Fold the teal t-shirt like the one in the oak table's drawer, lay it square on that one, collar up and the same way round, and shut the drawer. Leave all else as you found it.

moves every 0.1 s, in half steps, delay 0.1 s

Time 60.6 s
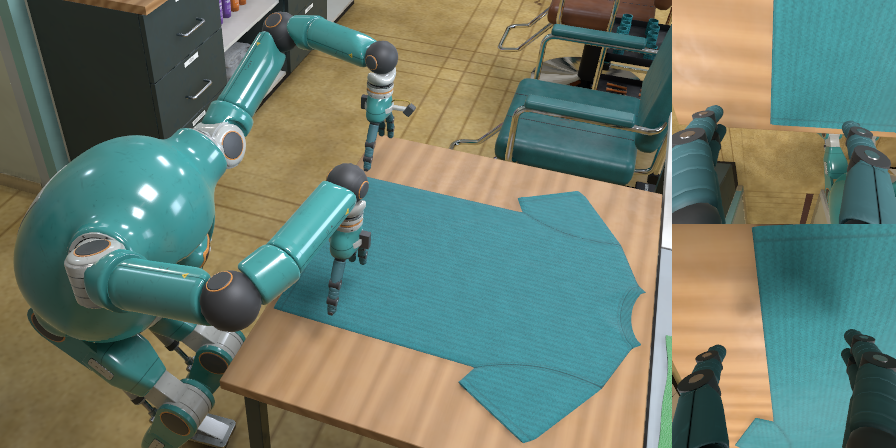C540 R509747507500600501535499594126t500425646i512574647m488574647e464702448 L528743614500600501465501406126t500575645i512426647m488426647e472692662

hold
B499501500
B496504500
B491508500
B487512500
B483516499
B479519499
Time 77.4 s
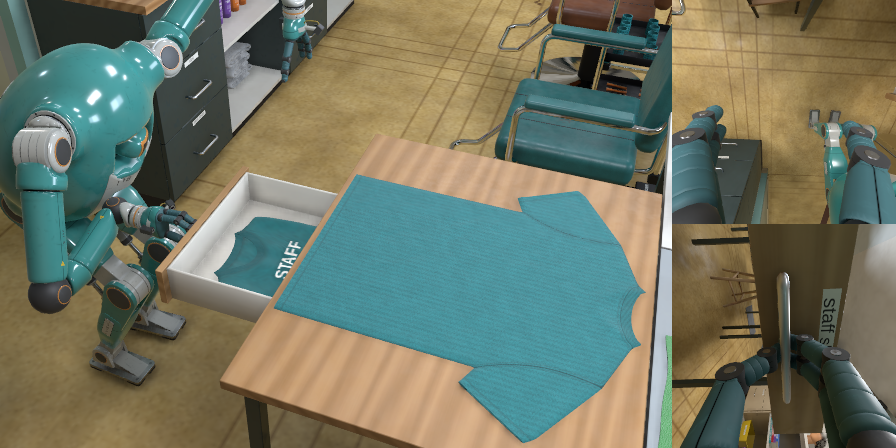C540 R418796599593500463500400501000t500496644i512503645m488503645e340800549 L476743717500600501463501407126t500575645i512426647m488426647e420692766

R476498513
R476498513
R476498513
R476498513
R476498513
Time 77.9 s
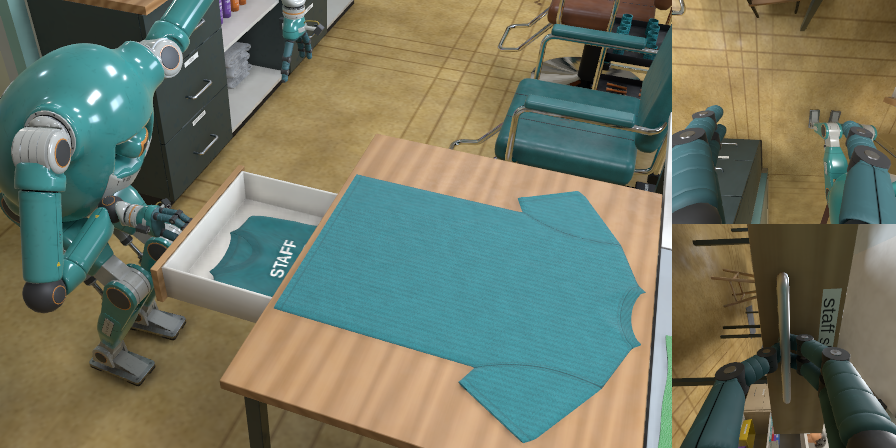C540 R415796600593500463500400500000t500496644i512503645m488503645e337801551 L476743717500600501463501407126t500575645i512426647m488426647e420692766

R475498516
R475498516
R476498513
R476498513
R476498513
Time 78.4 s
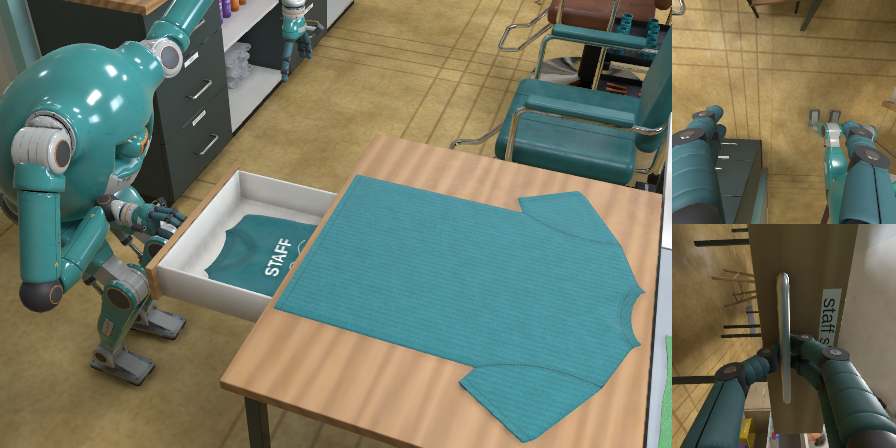C540 R412796601593500463500400500000t500496644i512503645m488503645e334802552 L476743717500600501463501407126t500575645i512426647m488426647e420692766

R476498513
R477498515
R477498515
R476498513
R476498513
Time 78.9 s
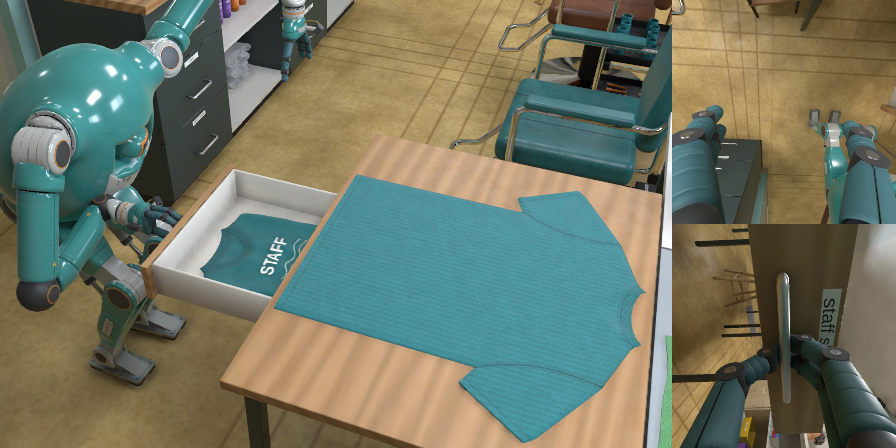C540 R409796602593500463500400500000t500496644i512503645m488503645e332802553 L476743717500600501463501407126t500575645i512426647m488426647e420692766

R477498515e491502506
R475498516e492502508
R475498516e488504509
R476498513
R480498513
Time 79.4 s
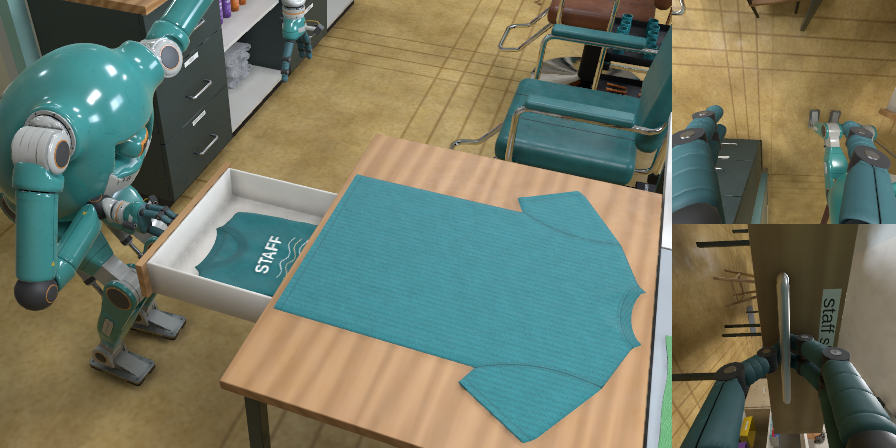C540 R406796603593500463500400500000t500496644i512503645m488503645e331802553 L476743717500600501463501407126t500575645i512426647m488426647e420692766

R484498512
hold
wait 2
B499500500
B497500500
B495500500
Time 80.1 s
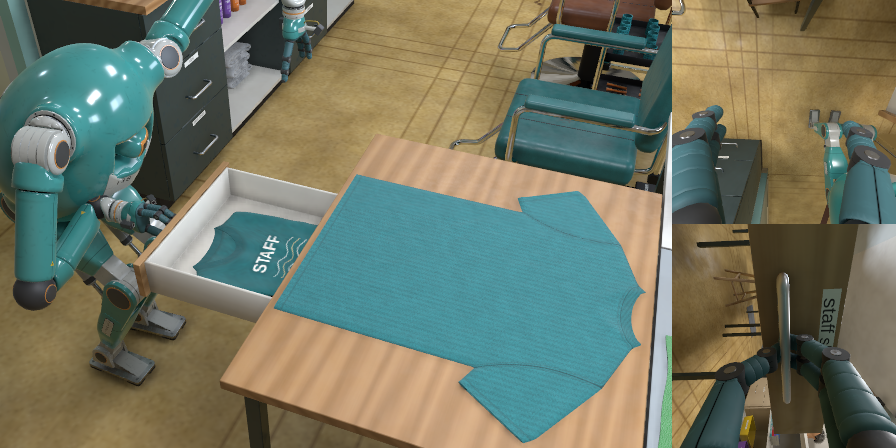C540 R405796604593500463500400500000t500496644i512503645m488503645e330802554 L476743717500600501463501407126t500575645i512426647m488426647e420692766

B493500500
B492500500
B490500500
B488500500
B487500500
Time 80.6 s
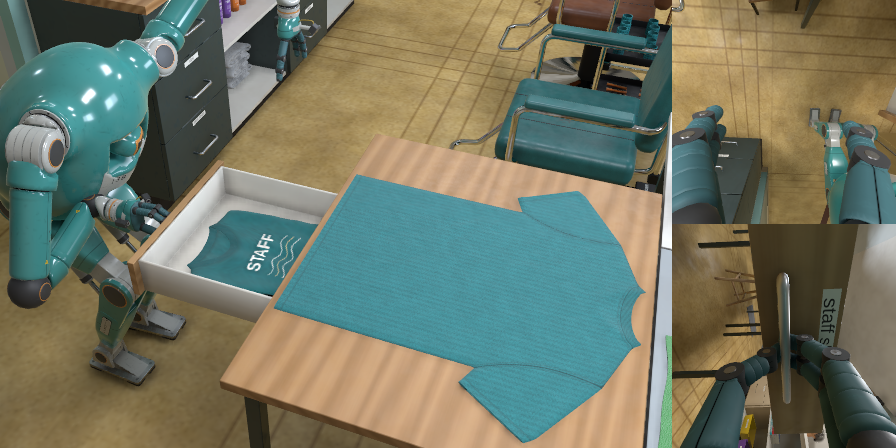C540 R400796605593500463500400500000t500496644i512503645m488503645e326802555 L472743719500600501463501407126t500575645i512426647m488426647e416692768

B487500500
B486500500
B485500500
B484500500
B484500500
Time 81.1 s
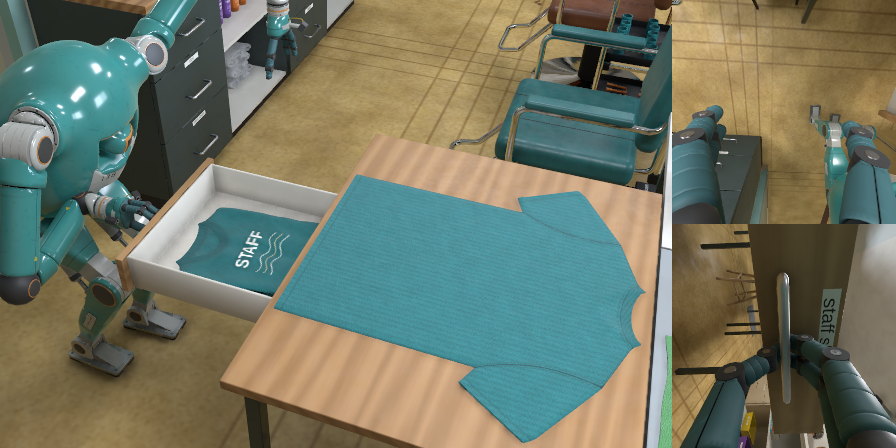C540 R392796609593500463500400500000t500496644i512503645m488503645e317802559 L463743722500600501463501407126t500575645i512426647m488426647e407692771

B484500500
B484500500
B485500500
B486500500
R493500504500500500500t500525484i500482490m500482489 B504500500
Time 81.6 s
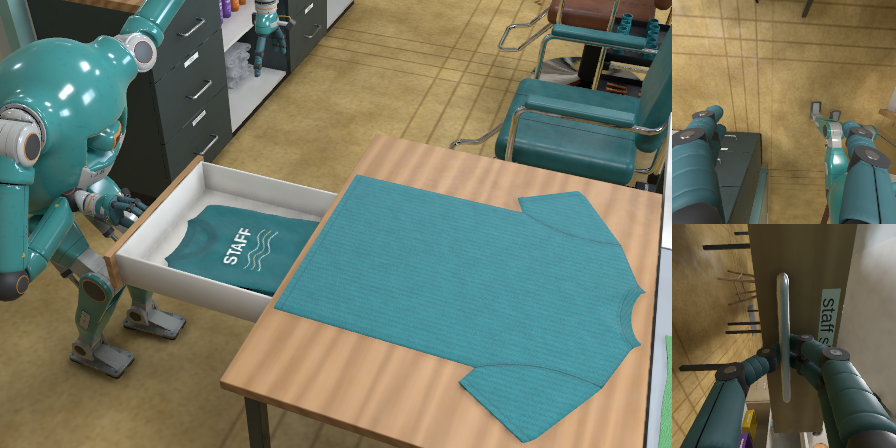C540 R386796611593500463500400500000t500495645i512503646m488503646e311802561 L456743725500600501463501407126t500575645i512426647m488426647e401692774

hold
hold
Rm500484491
hold
hold
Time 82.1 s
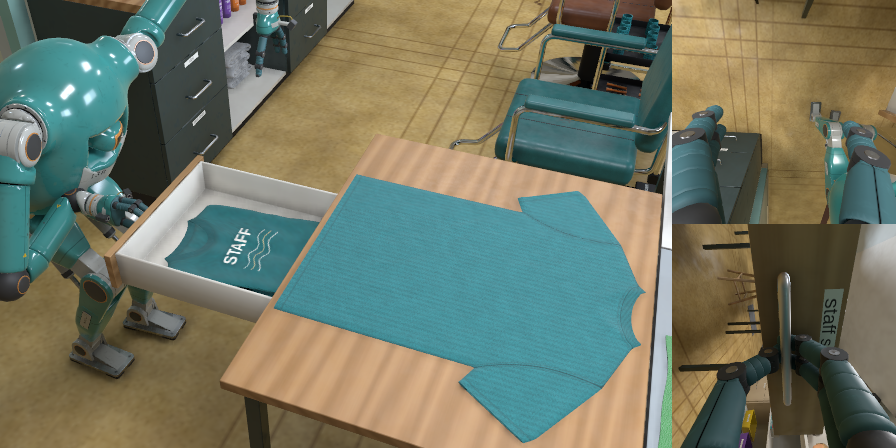C540 R387796611593500463500400501000t500498644i512501645m488501645e312802561 L457743725500600501463501407126t500575645i512426647m488426647e402692773

hold
Rt500521485i500485491m500485491
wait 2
R498500500t500520485i500486491m500486491
Ri500486492
Rt500519486i500487492m500487492
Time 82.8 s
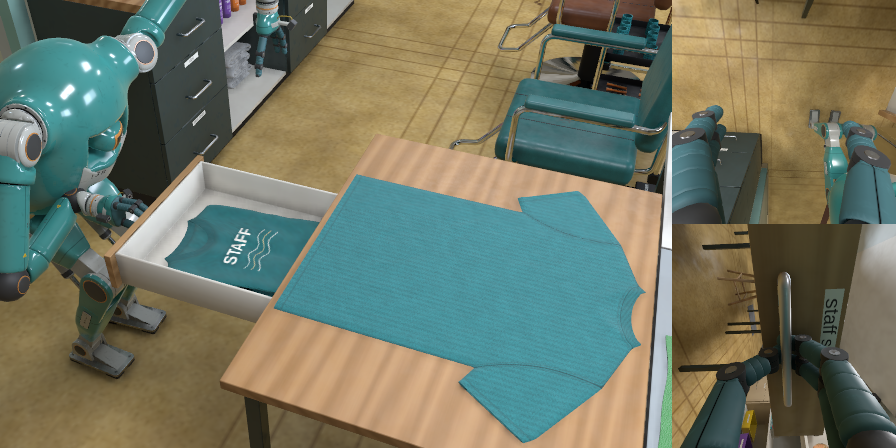C540 R388796610593499463500400501000t500498643i512501644m488501644e312802561 L458743724500600501463501407126t500575645i512426647m488426647e402692773

hold
Ri500488492
Ri500487492 Le503506503
Le512528510
Rt500520487i500486493m500486492 Le521544514
Le523544511
Le518532506
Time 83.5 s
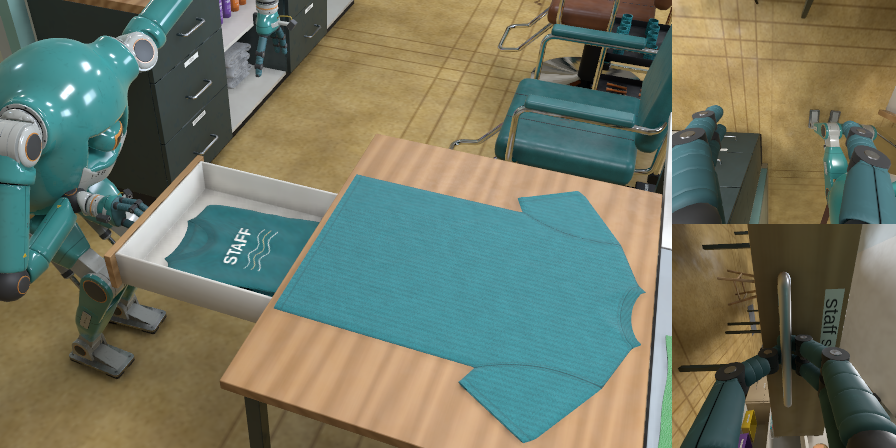C540 R388796610593500463500400501000t500498642i512501644m488501644e312802561 L458743725500600500463501407126t500575645i512426647m488426647e405700776

Rt500521487i500485492m500485492 L498500498
Le511518502
hold
Rt500522487i500484492m500484492
L500500500
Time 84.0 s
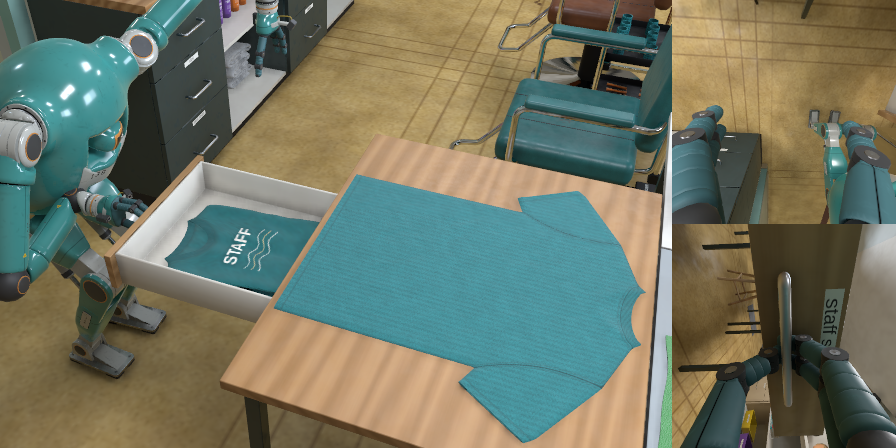C540 R388796610593500463500400501000t500498643i512501644m488501644e312802561 L458743724500600500463501407126t500575645i512426647m488426647e408704776

hold
Rt500522486m500484491 Le508508500
hold
hold
hold
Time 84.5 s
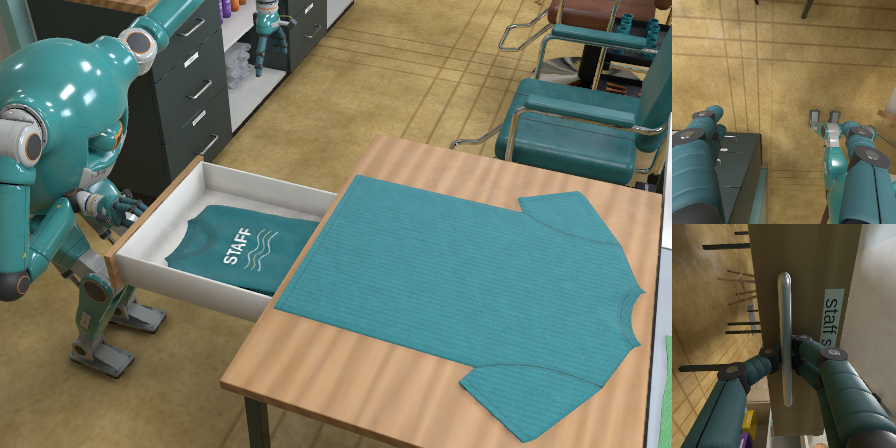C540 R388796610593500463500400501000t500498644i512501645m488501645e312802561 L458743724500600500463500407126t500575645i512426647m488426647e408705776

hold
L500498498502502500500
hold
L498500500500500500500
L498500502
L500498500
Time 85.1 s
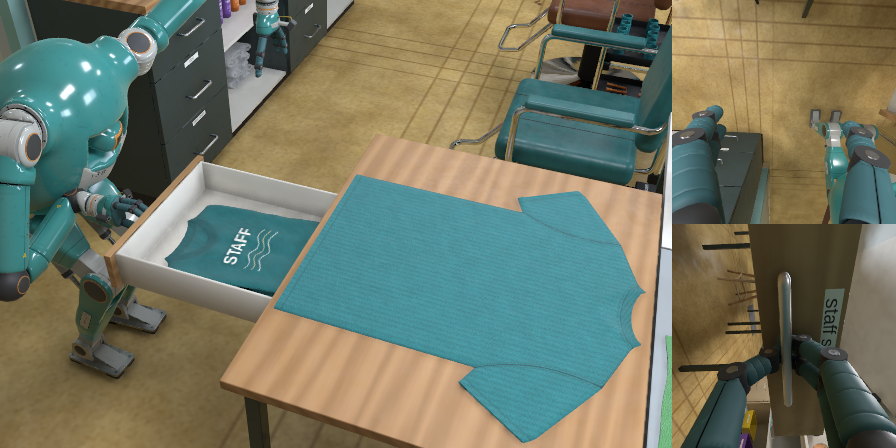C540 R388796610593500463500400501000t500498644i512501645m488501645e312802561 L458743724500600501463501407126t500575645i512426647m488426647e409705776

L502498471499500496500e519512492
L504500434498500490500e540518479
L507500412495500489500e540494469
L508498404495500487500e541480462
Ri500484491 L507496390493500485500e549480452
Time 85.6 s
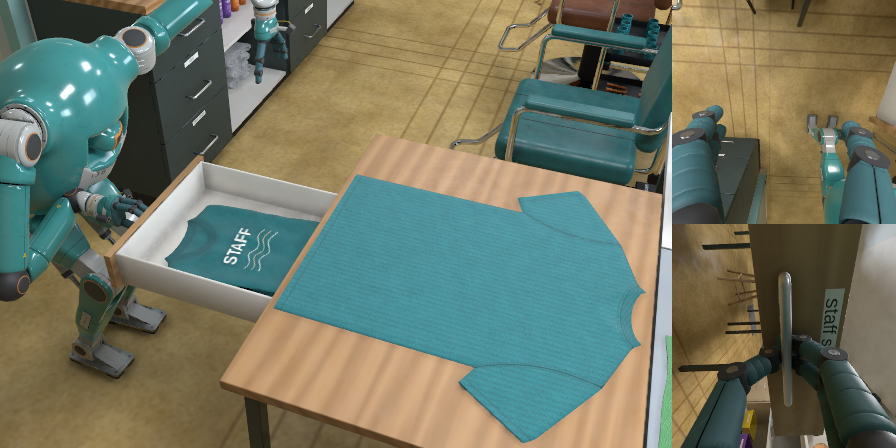C540 R388796610593500463500400501000t500498644i512501645m488501645e312802561 L459743715505600499463501407126t500575645i512426647m488426647e415707773

L507496382494500483500e555482443
L506498398495498485500
L507498410493498487500
L506498408493500487500
L506500407495500487500
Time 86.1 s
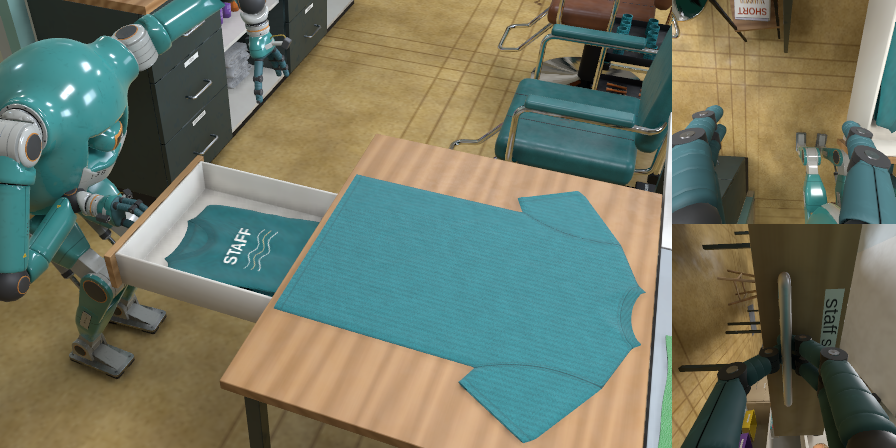C540 R388796611593500463500400501000t500498644i512501645m488501645e312803561 L461743687518598494464501407126t500575645i512426647m488426647e428703759

L506500408495500487500
L507498410493500487500e532490433
L507498410493500487500e528488432
L506500408495500487500
L506500408495500487500
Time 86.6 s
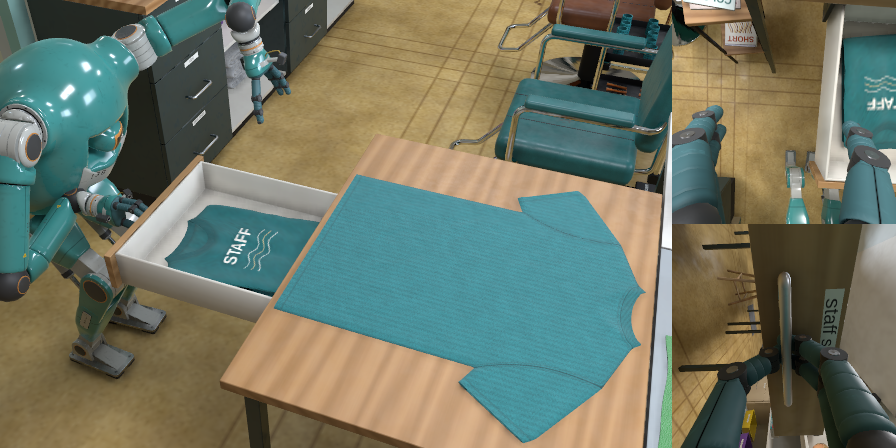C540 R388796610593500463500400501000t500498644i512501645m488501645e312802561 L464742659530595489464501407126t500575645i512426647m488426647e440701735

L505500409493500487500
L505500409493500487500
L507500410495500489500
L507500410495500487500e505494421
L505500409495500487500e500494418
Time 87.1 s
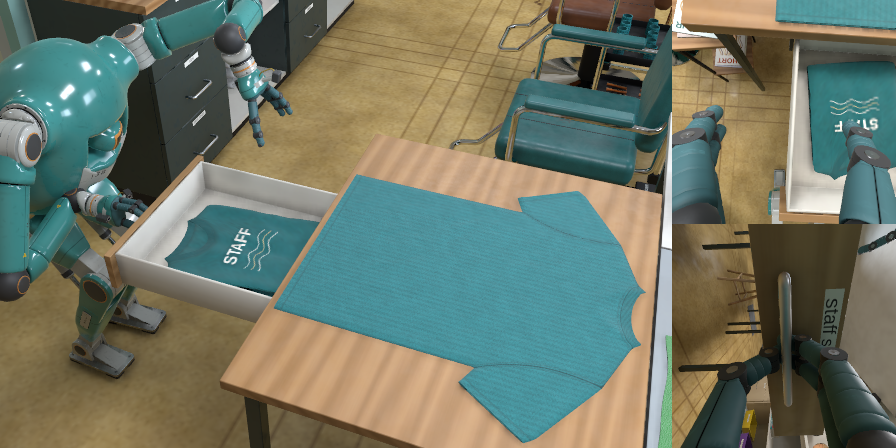C540 R388796610593500463500400501000t500498644i512501645m488501645e312802561 L466742636540591485465500406126t500575645i512426647m488426647e444701717

L505498409493500487500e497496421
L507498410493500487500
L507500410495500487500
L505502411495500487500
L503500438496500491500
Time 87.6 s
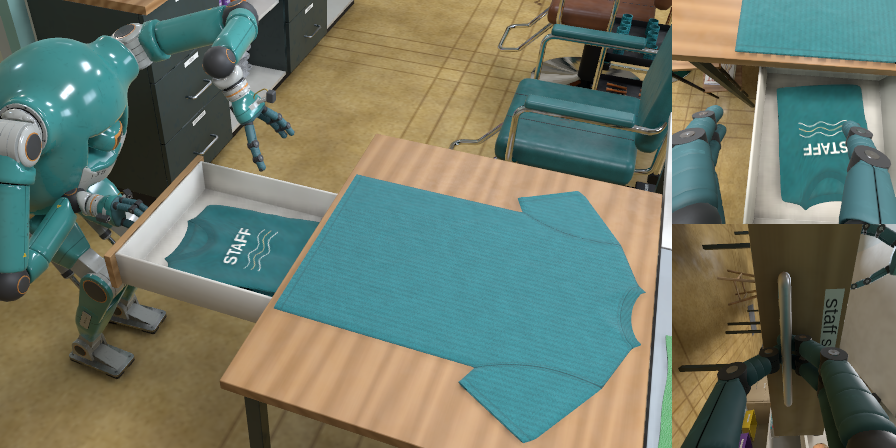C540 R388796610593500463500400501000t500498644i512501645m488501645e312802561 L468742611550585482465500406126t500575645i512426647m488426647e443701695

L501498475
hold
hold
hold
hold
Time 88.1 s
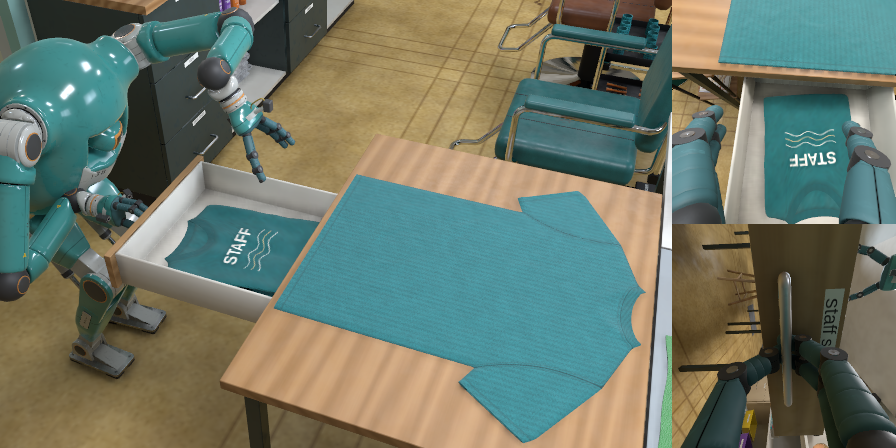C540 R388796610593500463500400500000t500498644i512501645m488501645e312802561 L469742602553582480465500406126t500575645i512426647m488426647e441701687

B502500500
B503500500
B504500500
B506500500
Rm500484491 B507500500
R502500500 L502502500 B508500500
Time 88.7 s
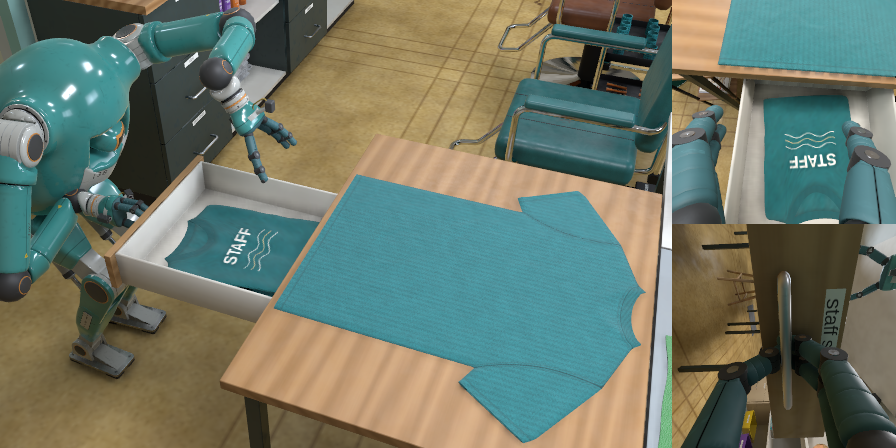C540 R389796610593499463500400501000t500499643i512501645m488501645e314802560 L470742602554582480465500406126t500575645i512426647m488426647e443701687

Rt500514492i500490495m500490495 B509500500
Rt500515491i500489494m500489494 B510500500
Rt500516491i500488494m500488494 B510500500
Rt500517489i500486493m500486493 B510500500
Rt500518488m500485492 B510500500
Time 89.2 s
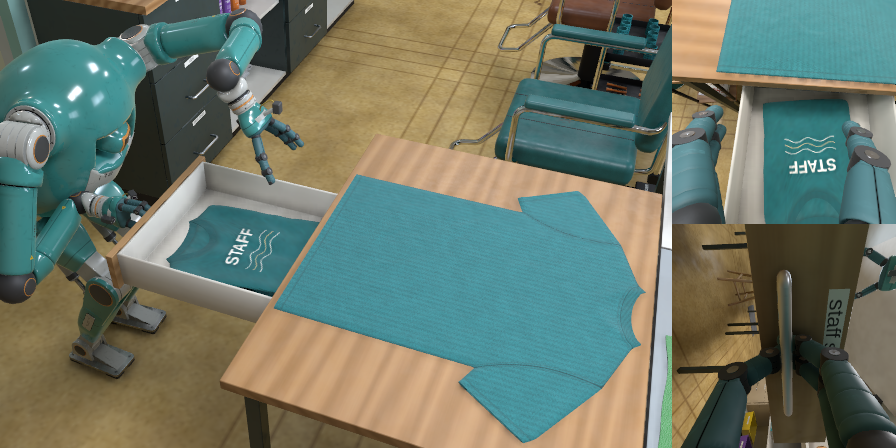C540 R392796609593500463500400500000t500500643i512501644m488501645e318802558 L475742600554582480465500406126t500575645i512426647m488426647e449701685

B510500501
Rt500520488i500485492m500484492 B510500501
Rt500520487i500484491m500484491 B510500500
B509500500
Ri500484492 B507500500
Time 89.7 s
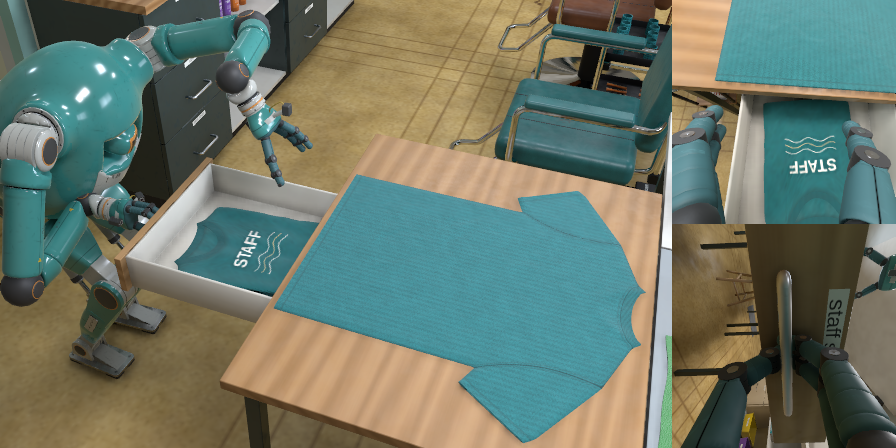C540 R397796607593500463500400500000t500500643i512501644m488501645e323802556 L480742598554582480465500406126t500575645i512426647m488426647e453701683

B506500500
B505500500
B504500500
B503500500
hold
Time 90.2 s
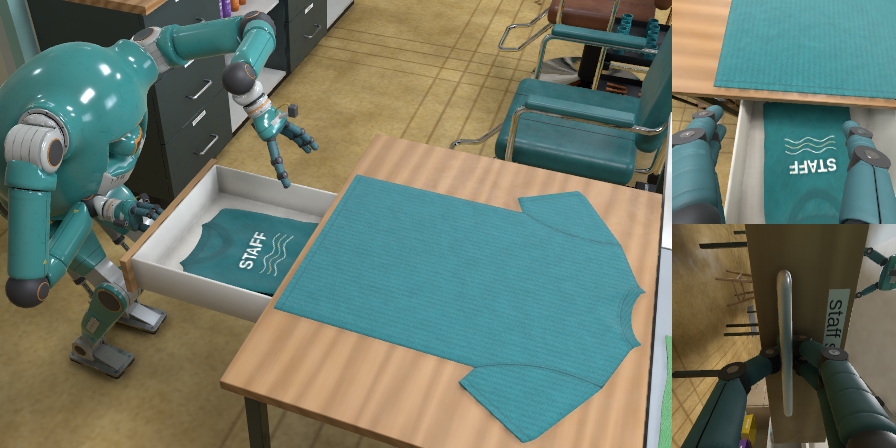C540 R400796606593500463500400500000t500500643i512501644m488501644e326802555 L483742597554582480465500406126t500575645i512426647m488426647e456701682

hold
B502500500
B504500500
B505501500
B506501500
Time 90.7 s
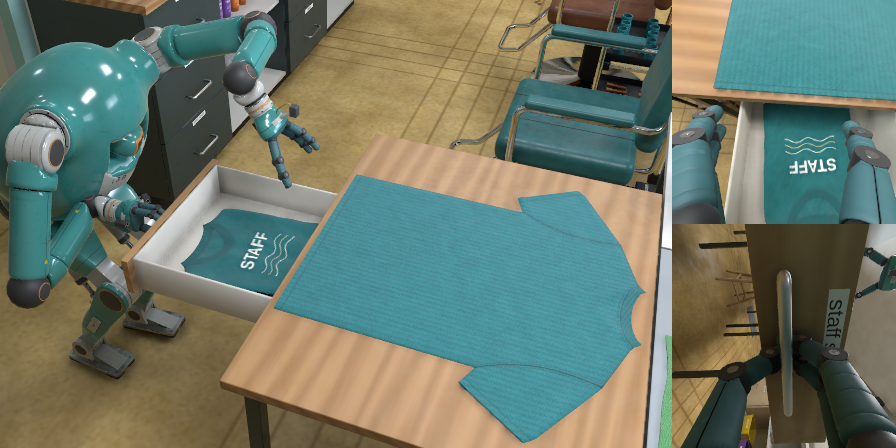C540 R401796605593500463500400500000t500500643i512501644m488501644e327802555 L484742596554582480465500406126t500575645i512426647m488426647e457701681

B508500500
B509500500
B510500500
Rt500520487 B510500500
B510500500
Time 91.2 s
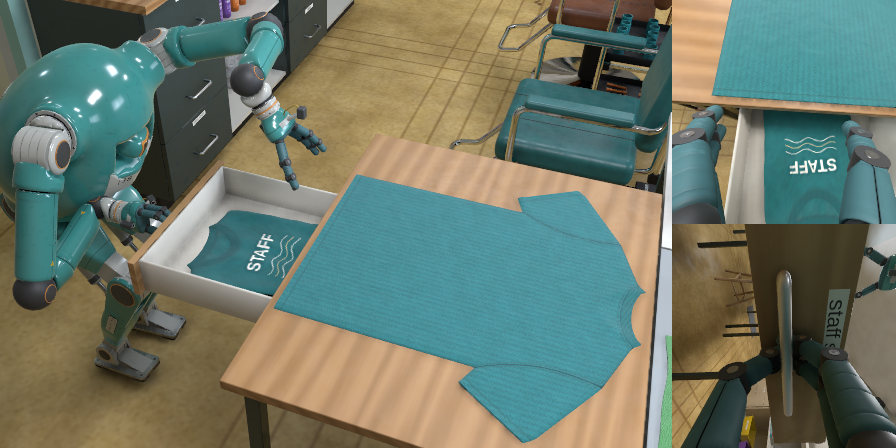C540 R405796604593500463500400500000t500500643i512500644m488501644e331802553 L488742595554582480465500406126t500575645i512426647m488426647e461701680

B510500500
B510500500
B509500500
B508500500
B507500500
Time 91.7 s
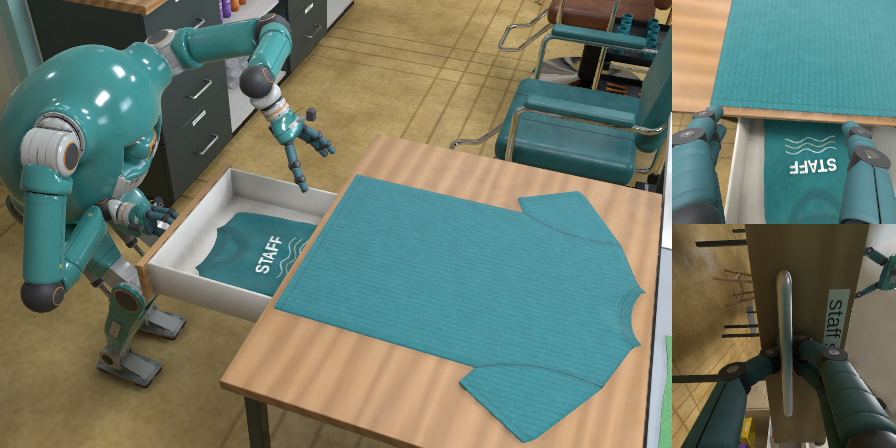C540 R410796602593500463500400500000t500500643i512501644m488501644e336802551 L493742593554582480465500406126t500575645i512426647m488426647e466701678

B506500500
B505500500
B503500500
B502500500
hold
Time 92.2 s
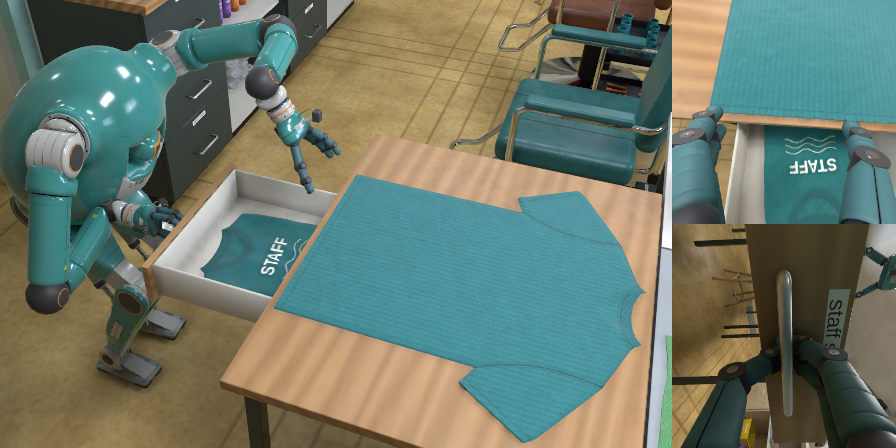C540 R413796601593500463500400500000t500500643i512501644m488501644e339802550 L496742592554582480465500406126t500575645i512426647m488426647e469701677

B501500500
B503500500
B505500500
B506500500
B507500500
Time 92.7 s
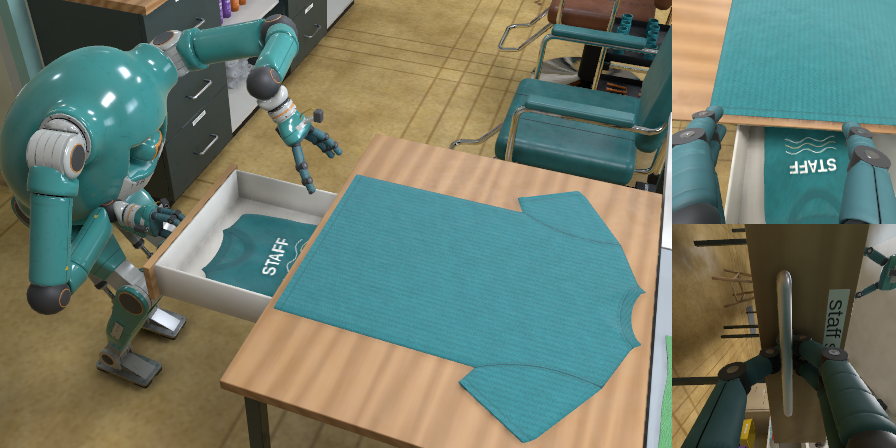C540 R414796600593500463500400500000t500500643i512501644m488501644e340802550 L497742591554582480465500406126t500575645i512426647m488426647e470701677

B509500500
B510500500
B510500500
B510500500
B510500500
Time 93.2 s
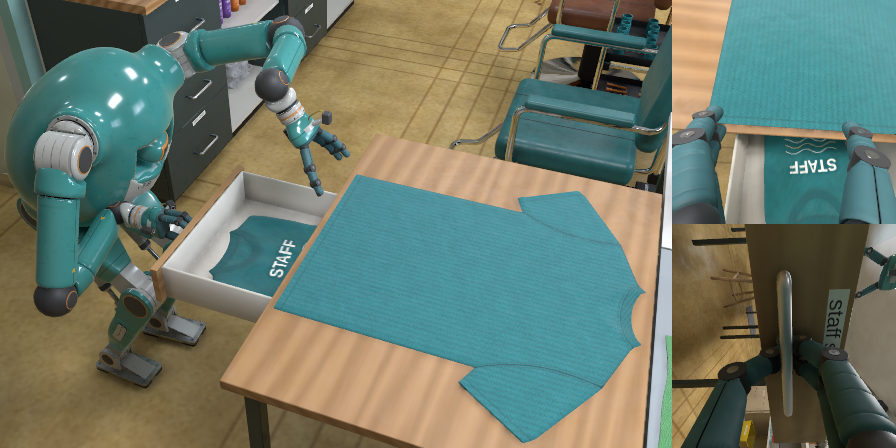C540 R419796598593500463500400500000t500500643i512501644m488501644e344802548 L502742590554582480465500406126t500575645i512426647m488426647e475701675

B509500500
B509500500
B509500500
B508500500
B506500500
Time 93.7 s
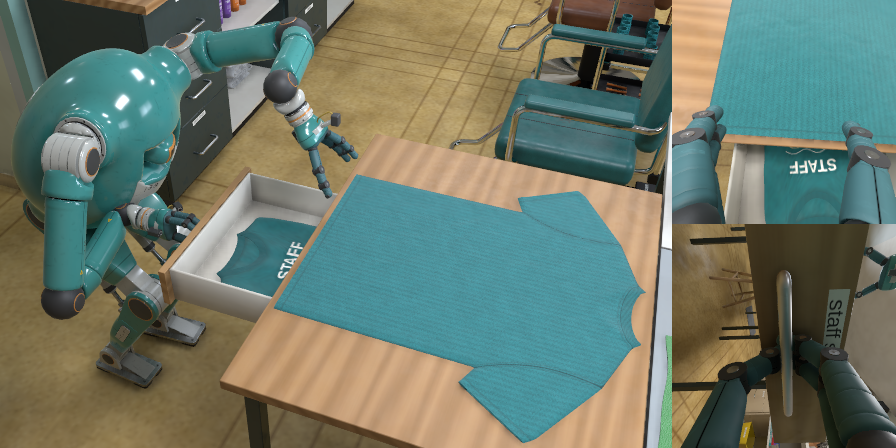C540 R424796596593500463500400500000t500500643i512501644m488501644e350802546 L507742588554582480465500406126t500575645i512426647m488426647e480701673

B505500501
B503500501
B502500500
hold
B502500500
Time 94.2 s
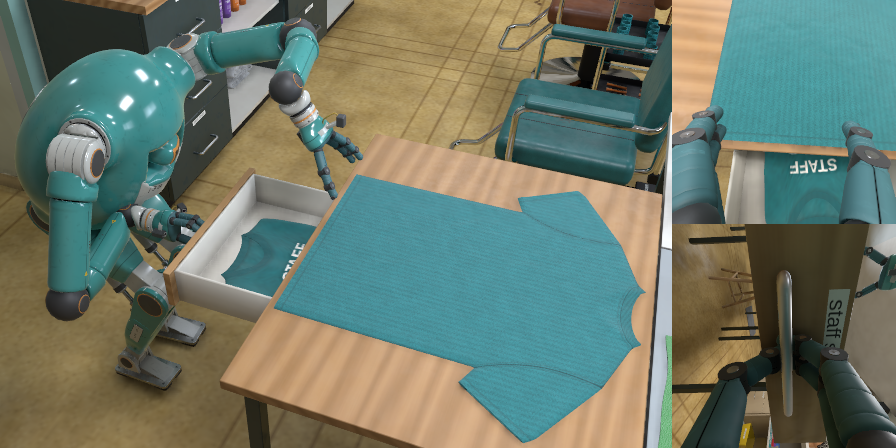C540 R426796596593500463500400500000t500500643i512500644m488501644e352802545 L509742587554582480465500406126t500575645i512426647m488426647e482701672

B504500500
B507500500
B509500500
B509500500
B509500500
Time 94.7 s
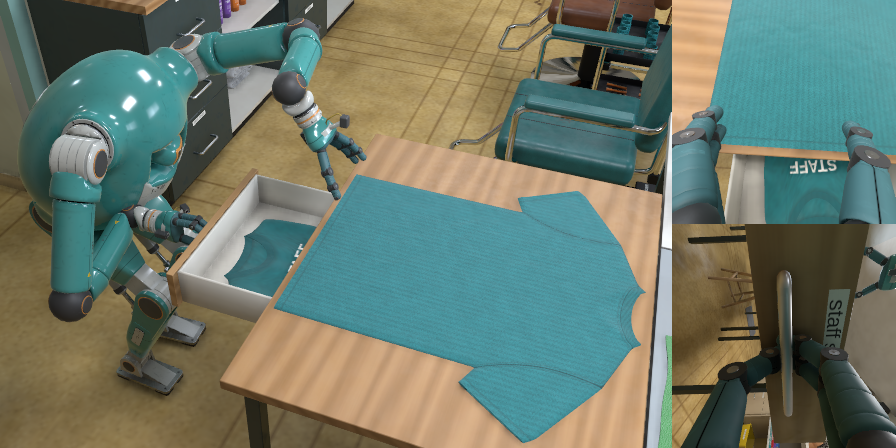C540 R428796595593500463500400500000t500500643i512500644m488501644e354802544 L511742586554582480465500406126t500575645i512426647m488426647e484701671

B508500500
B506500500
B504500500
hold
hold
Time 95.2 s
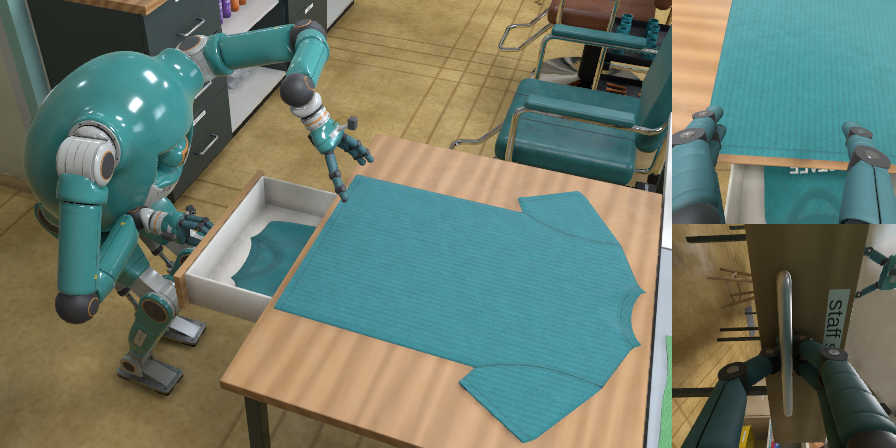C540 R432796593593500463500400500000t500500643i512500644m488501644e358802543 L515742585554582480465500406126t500575645i512426647m488426647e488701670

hold
R511500495500500500500
R523500491
R542500485
R555500480
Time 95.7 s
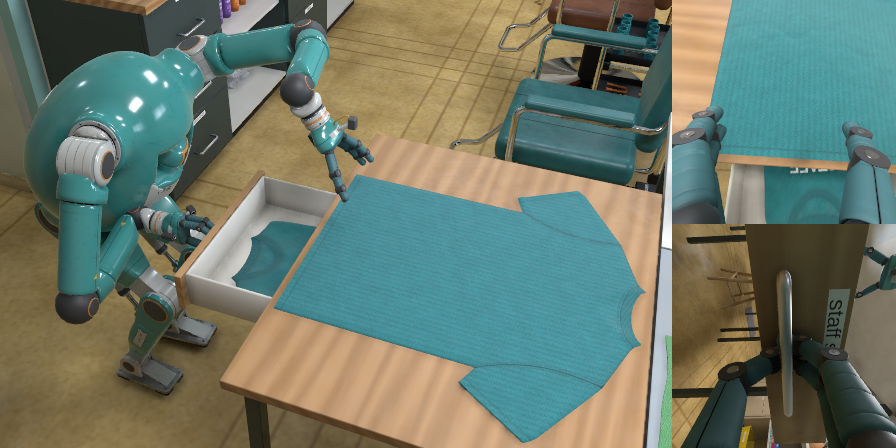C540 R433796593593500463500400500000t500500643i512501644m488501644e358802542 L515742585554582480465500406126t500575645i512426647m488426647e488701670

R562500476e544494484
R566500475e547492481
R568500475e546490484
R568500475e542490485
R568500475e540488485
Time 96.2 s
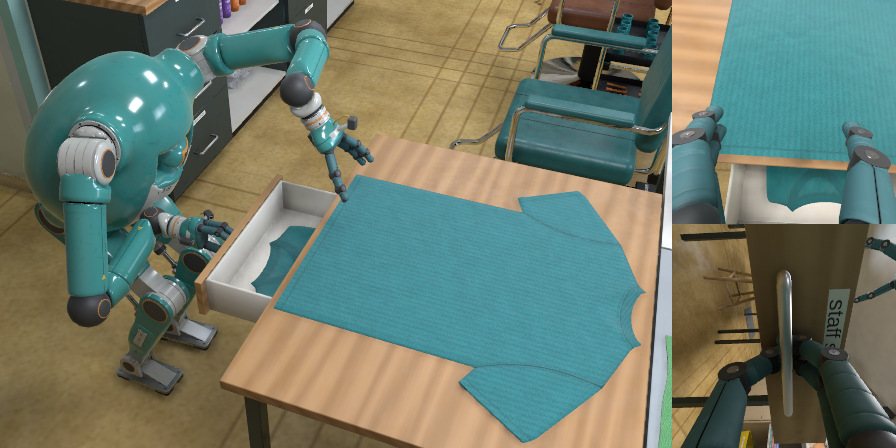C540 R447796587593500463500400500000t500500643i512501644m488501644e368800538 L515742585554582480465500406126t500575645i512426647m488426647e488701670

R568500475e540488487
R570500474e540488487
R570500474e540488487
R568500475e539486489
R568500475e539486489
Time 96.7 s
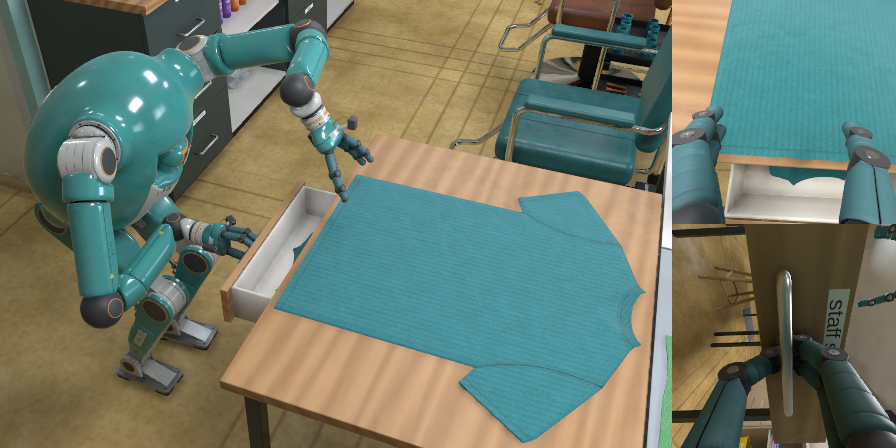C540 R460796582593500463500400500000t500500643i512501644m488501644e375798535 L515742585554582480465500406126t500575645i512426647m488426647e488701670

R568500475e539486491
R568500475e537488492
R568500475e536486494
R566500475e536486494
R557500479
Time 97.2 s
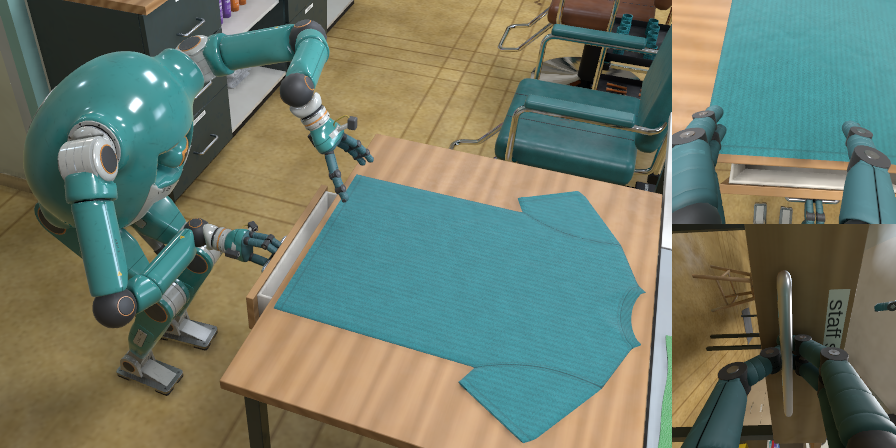C540 R475796577593500463500400500000t500500643i512500644m488501644e383794533 L515742585554582480465500406126t500575645i512426647m488426647e488701670

R546500484
R536500486
R530500489
hold
R517500494
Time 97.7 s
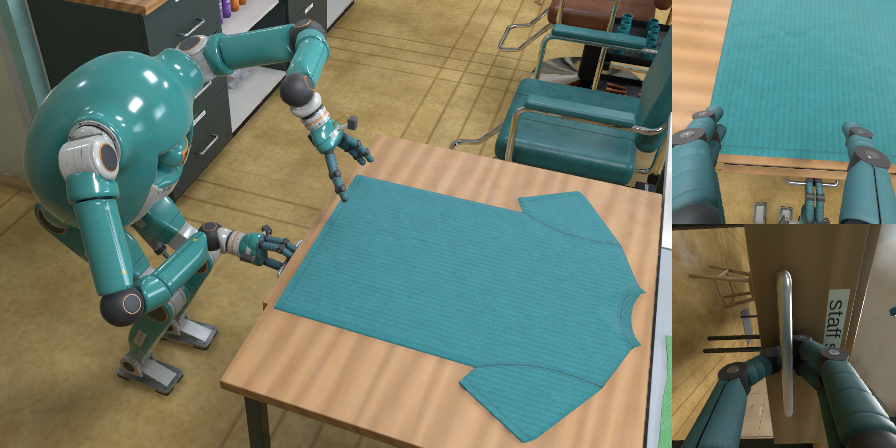C540 R483796574593500463500400500000t500500643i512500644m488501644e387793532 L515742585554582480465500406126t500575645i512426647m488426647e488701670

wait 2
R517500494
R521500493
R523500493
R525500492
R525500492
